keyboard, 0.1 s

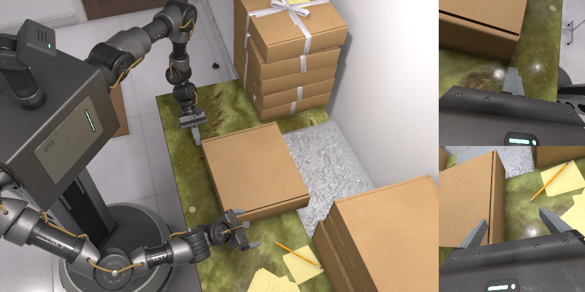R 74 1378 590, 60 69 40, 42 14 -89, 110. L -115 1462 1001, 23 71 -67, -95 0 -32, 0. Camera 1491, -2 83 56, 100 2 0

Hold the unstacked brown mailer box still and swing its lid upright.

R> f8
